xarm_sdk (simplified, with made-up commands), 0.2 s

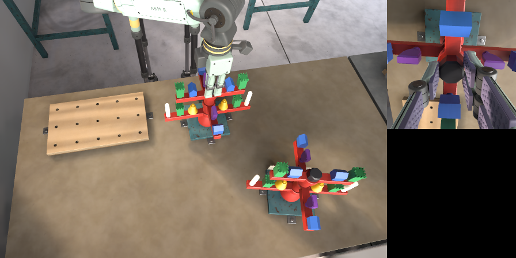R 709 95 195, 0 0 -100, 99 11 0, 27. Camera 1126 -23 776, -45 8 -89, 13 99 2
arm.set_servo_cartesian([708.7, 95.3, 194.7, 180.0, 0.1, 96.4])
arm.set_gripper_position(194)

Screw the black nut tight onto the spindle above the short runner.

arm.set_servo_cartesian([708.9, 95.4, 193.9, 180.0, 0.1, 73.7])
arm.set_gripper_position(0)
